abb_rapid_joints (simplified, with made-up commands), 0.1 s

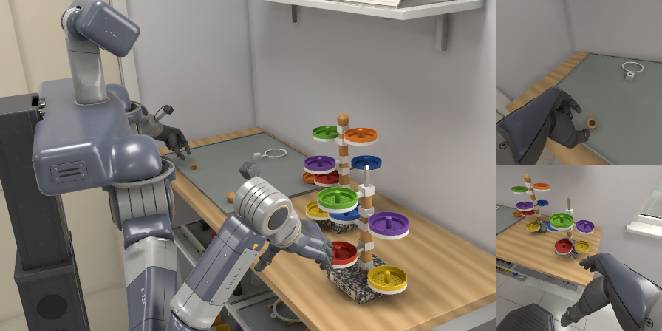R joints 94 54 -48 120 96 -104 22, 322 -290 1072, -13 47 -87, 99 12 -9, 96, tips 15 -12 123, 21 106 124, 4 106 125, -13 107 122, -28 104 102. L joints 94 57 -37 50 62 -66 -4, 331 752 923, 40 -26 -88, -54 -84 0, 21, tips 15 -21 125, 15 -72 126, 6 -44 74, -10 -40 66, -21 -39 59. Torso joints 586. Base. Camera 6 -1150 1631, 26 89 -37, 95 -31 -7
T_ROB_R: MoveAbsJ [93.7,54.5,-47.8,120.5,95.5,-103.8,21.9], v10, fine, tool0;
T_ROB_R: g_MoveTo 96.0;
T_ROB_R: Set_thumb [15.0,-12.1,123.1];
T_ROB_R: Set_index [21.1,105.7,124.2];
T_ROB_R: Set_middle [4.0,106.3,125.3];
T_ROB_R: Set_ring [-12.5,106.7,121.6];
T_ROB_R: Set_little [-28.2,104.4,102.2];
T_ROB_L: MoveAbsJ [94.4,57.3,-36.9,50.4,61.7,-66.2,-3.5], v10, fine, tool0;
T_ROB_L: g_MoveTo 21.2;
T_ROB_L: Set_thumb [14.5,-21.4,124.6];
T_ROB_L: Set_index [15.1,-71.7,125.7];
T_ROB_L: Set_middle [6.2,-43.5,74.4];
T_ROB_L: Set_ring [-10.0,-39.9,65.6];
T_ROB_L: Set_little [-21.2,-39.5,59.3];
Set_torso [585.7];
Set_base [0.0,0.0,0.0];

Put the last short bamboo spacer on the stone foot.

T_ROB_R: MoveAbsJ [93.6,54.5,-47.8,120.5,95.5,-103.8,21.9], v10, fine, tool0;
T_ROB_R: Set_thumb [14.9,-12.0,123.1];
T_ROB_L: MoveAbsJ [94.5,57.0,-37.6,50.6,62.0,-65.6,-3.3], v30, fine, tool0;
T_ROB_L: g_MoveTo 21.3;
T_ROB_L: Set_thumb [14.6,-21.1,124.6];
T_ROB_L: Set_index [14.4,-71.1,125.7];
T_ROB_L: Set_middle [5.7,-43.7,73.6];
T_ROB_L: Set_ring [-10.0,-39.9,65.8];
T_ROB_L: Set_little [-21.7,-39.5,58.6];
